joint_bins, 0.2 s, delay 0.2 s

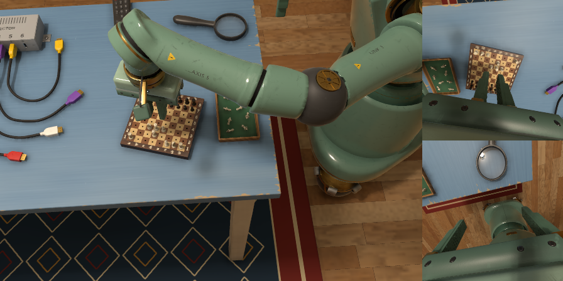R joints 141 4 -89 104 -94 104 -113, 409 54 914, 0 0 -100, 0 -100 0, 110. L joints 126 39 -91 62 140 -126 141, 681 333 889, 1 0 -100, 96 -28 1, 16. Torso joints 104. Camera 583 780 1600, -1 -47 -88, -100 6 -2

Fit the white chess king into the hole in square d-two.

128 128 128 128 128 128 128 255 135 131 125 135 136 123 135 38 128
